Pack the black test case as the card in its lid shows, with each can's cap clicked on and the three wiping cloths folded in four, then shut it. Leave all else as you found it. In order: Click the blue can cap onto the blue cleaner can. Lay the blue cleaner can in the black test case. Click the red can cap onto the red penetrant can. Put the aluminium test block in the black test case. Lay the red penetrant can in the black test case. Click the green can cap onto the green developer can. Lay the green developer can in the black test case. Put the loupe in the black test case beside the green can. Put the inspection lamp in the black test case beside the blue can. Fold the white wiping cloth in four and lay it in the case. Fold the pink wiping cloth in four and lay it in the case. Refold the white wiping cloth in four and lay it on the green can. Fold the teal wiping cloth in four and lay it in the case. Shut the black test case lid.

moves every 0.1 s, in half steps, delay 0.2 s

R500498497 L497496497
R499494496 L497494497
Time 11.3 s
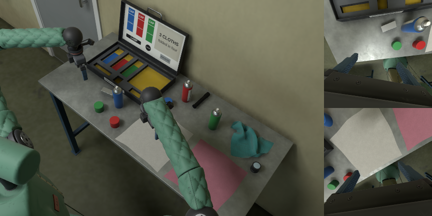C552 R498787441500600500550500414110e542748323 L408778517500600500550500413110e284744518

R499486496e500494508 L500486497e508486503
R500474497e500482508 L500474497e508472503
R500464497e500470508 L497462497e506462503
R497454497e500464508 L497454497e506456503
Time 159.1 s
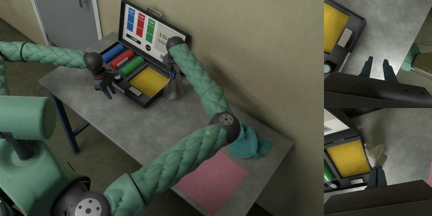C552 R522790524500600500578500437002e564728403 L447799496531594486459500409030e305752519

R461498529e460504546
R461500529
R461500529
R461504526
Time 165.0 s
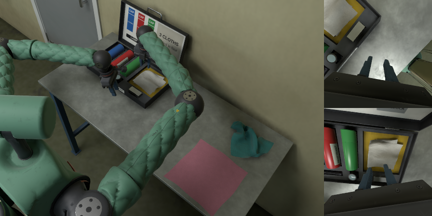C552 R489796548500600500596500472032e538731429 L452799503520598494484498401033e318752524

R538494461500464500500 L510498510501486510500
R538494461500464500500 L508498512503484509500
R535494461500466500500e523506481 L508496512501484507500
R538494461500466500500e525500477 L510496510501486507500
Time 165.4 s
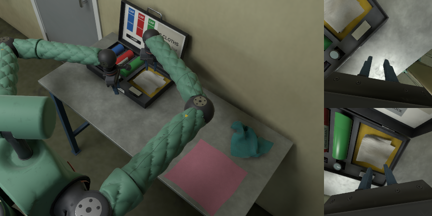C552 R497795540500600500600500498032e547732421 L454799506513599497494497400033e323752526

R538492461500464500500 L510496507503486509500
R539494460500464500500 L511498509501484510500
R539492460500464500500 L512496510501484510500
R538494461500464500500 L511498509501486510500
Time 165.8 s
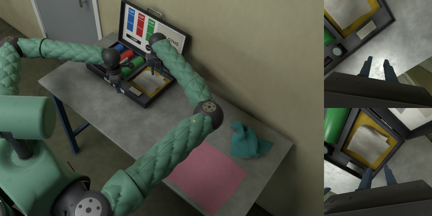C552 R505795533500600500597500524032e555731414 L456799509508600499506499400033e328753527

R538494461500464500500 L511498509501486507500
R538492461500464500500e522502474 L512496510501484507500
R538494461500464500500 L517498512501484504500
R538492461500464500500 L522498515501484501500e532502505
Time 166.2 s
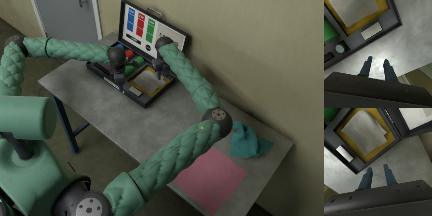C552 R513794525499600500587500549032e562731406 L458800512502600500517499401033e334753529

R538494461500464500500 L526498514500482500500e532504505
R539492460500464500500 L528496515500482500500e535506505
R538496461500464500500 L528500512500482500500e532508505
R538492461500464500500 L528498512501482499500
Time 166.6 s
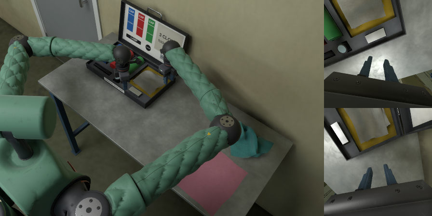C552 R521793518499600500572500570032e568730398 L463800515500600500529500404033e339753530

R538494461500464500500 L529498511501484499500
R536496463500466500500 L528498512500484500500
R536496463500466500500 L527500511500482500500
R535498464500464500500 L528500509500482500500
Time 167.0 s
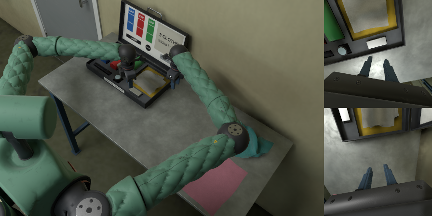C552 R529793510499600500550500586032e573730389 L469800518500600500541500409033e344753531

R528500471500464500500 L529498511500484500500
R520500478500464500500 L529498511500484500500
R515500483500464500500e502502496 L528498512503482500500
R515500483500464500500e502504496 L528500512503482500500e538504503
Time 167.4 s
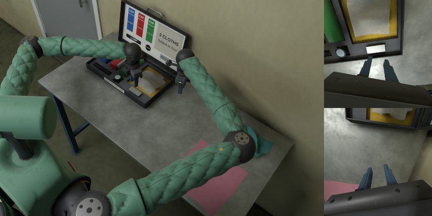C552 R536793504499600500526500596032e577731383 L475800521500600500552500415033e350754531

R516498482501464499500e503508494 L529498511500482500500
R517498484501466499500 L529496511500484500500
R516504482500466500500 L527502511500484500500
R515498483500464500500 L528498512501482499500
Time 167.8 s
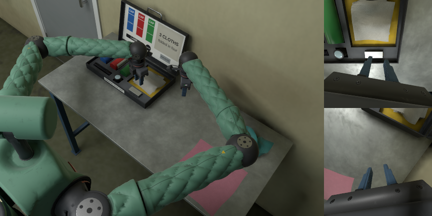C552 R539794501500600500500500600032e579731379 L481801524500600500563500422033e356755532

R515502483500464500500 L527502511501482499500e537506498
R515502483500464500500 L524506508500482500500e534504498
R515502483501464501500 L521510508500484500500
R513506482501464501500 L518520505500488500500
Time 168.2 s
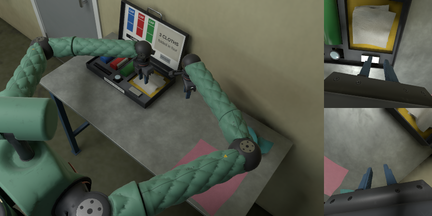C552 R543794498500600500474500597032e580731376 L487802527500600500572500431033e361755531

R516504482500464500500 L515528505
R517502484500466500500 L510538502
R516500485501466499500 L504542502
R513500485501464499500 L501544499
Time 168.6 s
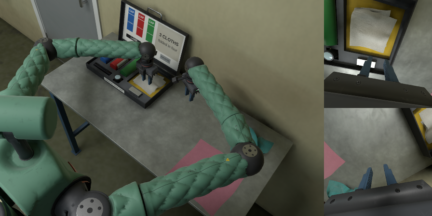C552 R546796495499600500450500586032e582733372 L491807529500600500577500436033e364758531

R513500485500466500500 L500542497
R512502486500472500500e500508500 L500534497
R509500489500480500500e498506504 L500524497
R504498493500486500500e497506508 L500518497
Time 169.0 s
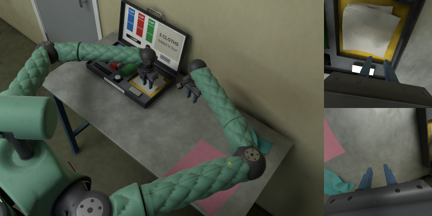C552 R549797492499600500430500571032e583733369 L491817529500600500577500436033e364762530

R502498496500492500500e497510508 L499508499
R500498497e495506510
hold
hold
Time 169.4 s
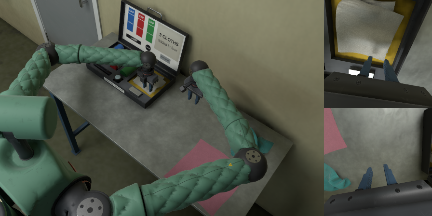C552 R550797491499600500424500565032e583733368 L491820529500600500577500436033e364763530

L500496497
hold
L500498497
L499500499
L499506499
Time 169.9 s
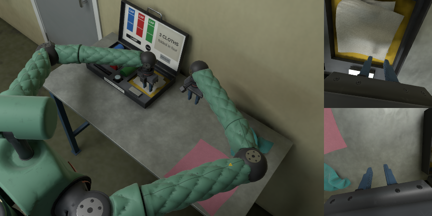C552 R550797491499600500424500565032e583733368 L491820529500600500577500436033e364764530

L499510499500498500500
L499512499
L499514499
L499516499
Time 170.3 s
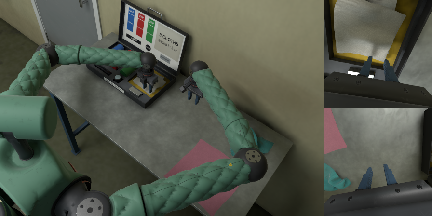C552 R550797491499600500424500565032e583733368 L491823529500600500578500437033e364765530

L500514500
L500510500
L499506499
L499502499501500499497
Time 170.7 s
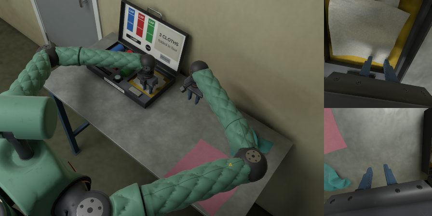C552 R550797491499600500424500565032e583733368 L491826529500600500578500437033e364766529

hold
hold
L500502497
hold
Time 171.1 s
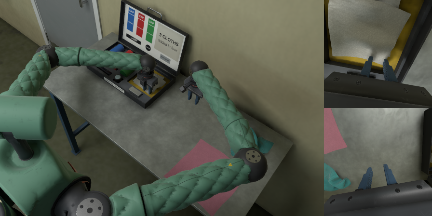C552 R550797491499600500424500565032e583733368 L491827529500600501578500437030e364767529

hold
L499502496499500501503
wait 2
L500502497500500500497
L499502499500500500497e511502500
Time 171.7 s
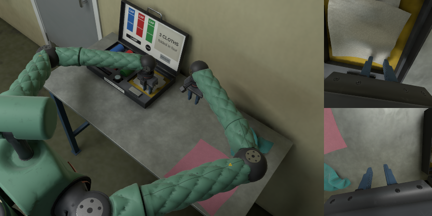C552 R550797491499600500424500565032e583733368 L491827529500600500578500437033e364766529

Le511502500
L497502497499500499497
hold
hold
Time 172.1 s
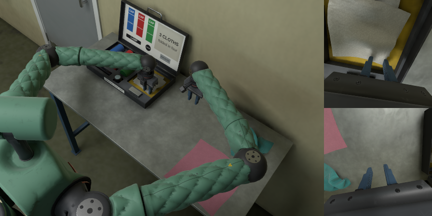C552 R550797491499600500424500565032e583733368 L491827529500600501578500437027e364766529

L499502496500500500497
hold
L500502497499500501497
hold
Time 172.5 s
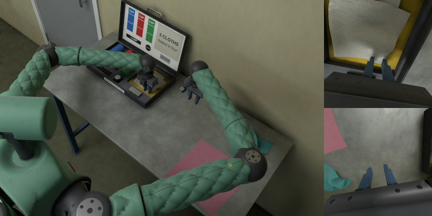C552 R550797491499600500424500565032e583733368 L491827530500600501578500437022e364766529

L499502496500500500497
hold
L499502496500500500497
hold
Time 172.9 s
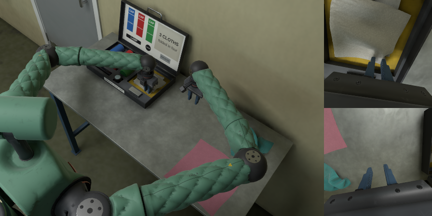C552 R550797491499600500424500565032e583733368 L491827529500600501578500437017e364766529

L499502499499500501497
hold
L499502499500500500497
hold
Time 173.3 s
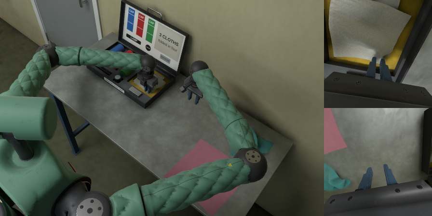C552 R550797491499600500424500565032e583733368 L491827529500600500578500437012e364766529

L497502497500500500497
hold
hold
hold
